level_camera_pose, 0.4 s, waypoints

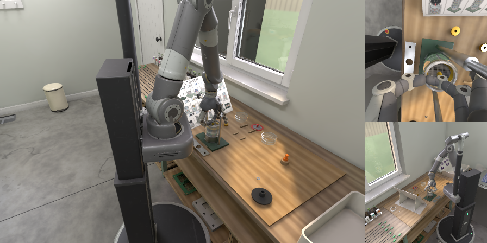R 142 643 993, 0 100 0, 82 0 57, 0, tips 0 -13 158, 30 102 173, 0 8 160, -30 102 173. Base. Camera 780, 0 53 85, 100 0 0
R536661498500600500582500557000t500500500i500500500m500500500r500500500 B500500500

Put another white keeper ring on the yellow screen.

R536661498500600500582500557005t500495500i500506497m500507500r500506497
